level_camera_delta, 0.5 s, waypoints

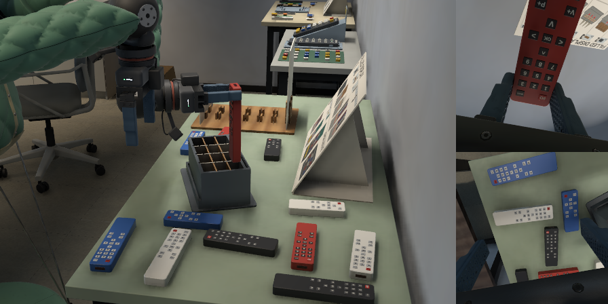R -162 356 950, 0 100 0, 12 0 99, 110. L 12 348 1146, 98 0 19, -19 0 98, 42. Base. Camera 617, 0 39 92, 100 0 0

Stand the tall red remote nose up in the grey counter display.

R501500500500500500500 L502550500500499500490 B500500500
